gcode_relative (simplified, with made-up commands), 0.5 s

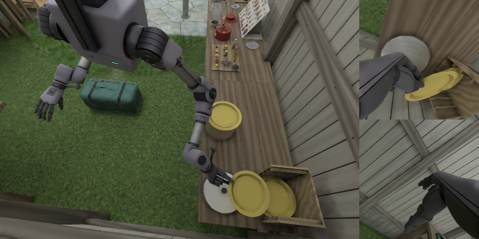R 284 -303 1094, 52 -19 -83, 84 26 47, 96, tips 15 -12 123, 26 105 124, 5 106 125, -16 106 122, -40 102 103. L 264 670 968, 14 98 -11, 1 11 99, 0, tips 14 -40 124, 21 -51 126, 5 -52 124, -12 -41 57, -27 -39 52. Base. Camera 514 510 1867, -47 -19 -86, -35 94 -2

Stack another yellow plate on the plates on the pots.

T2 G91 G1 X-74.1 Y-71.3 Z39.4 A1.9 B1.1 C9.7 S0.0
T2 M100 (middle) 0.0 -0.1 1.0
T2 M100 (ring) -0.2 -1.7 -1.4
